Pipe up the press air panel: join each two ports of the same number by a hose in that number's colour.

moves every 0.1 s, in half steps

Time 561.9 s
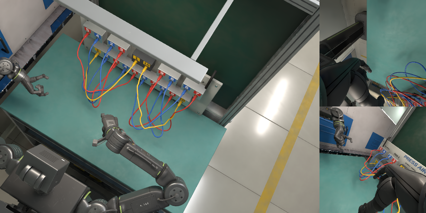C567 R490846359477597511487486598048t512498604i512580604m505537562r492533555l482533550e564826289 L424861410596522517504429570042t512498599i512424599m505464563r491466556l482467550e334841363

hold
hold
hold
hold
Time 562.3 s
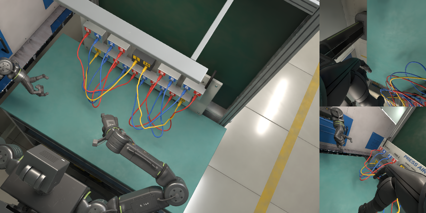C567 R490846359477597511487486598048t512498604i512580604m505537562r492533555l482533550e564826289 L424861410596522517504429570042t512498599i512424599m505464563r491466556l482467550e334841363

hold
hold
hold
hold
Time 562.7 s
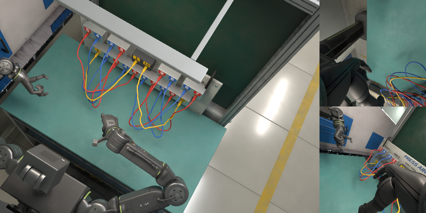C567 R490846359477597511487486598048t512498604i512580604m505537562r492533555l482533550e564826289 L424861410596522517504429570042t512498599i512424599m505464563r491466556l482467550e334841363

done
